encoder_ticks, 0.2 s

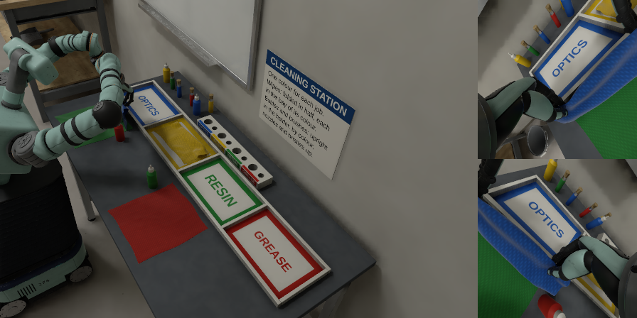R joints 146 65 -90 107 -107 101 -136, 546 -91 111, -33 5 -94, 94 -3 -33, 2, tips 12 32 105, 18 45 106, 4 47 105. L joints 119 55 -52 104 141 -138 124, 552 84 111, -33 1 -94, -94 4 33, 0, tips 13 -31 105, 18 -43 106, 3 -42 105. Torso joints 31. Base. Camera 95 -1402 1066, 47 56 -68, 80 -60 7
3709,2792,1027,3269,834,3193,497,2,12,32,105,18,45,106,4,47,105,3400,2677,1457,3230,3648,482,3462,0,13,-31,105,18,-43,106,3,-42,105,31,0,0,2048

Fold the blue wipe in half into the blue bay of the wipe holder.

3715,2775,1022,3213,878,3234,435,0,12,34,104,18,43,106,4,46,105,3446,2679,1408,3176,3710,493,3434,0,13,-34,104,17,-41,105,3,-42,105,30,0,0,2048
